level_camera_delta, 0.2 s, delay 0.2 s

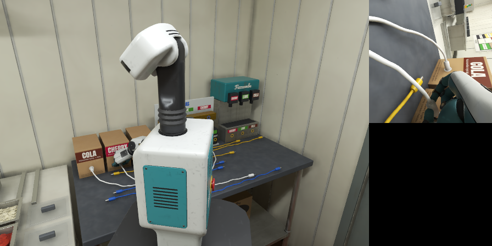R -375 711 1199, -31 78 54, -87 0 -50, 4, tips 18 33 106, 18 59 107, 6 45 63, -10 44 55, -22 42 51. Base. Camera 753, 0 35 94, 100 0 0

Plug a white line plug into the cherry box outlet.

R500500500501500500496t501513494i503486492m500499501r500500500l500500500 B500500500
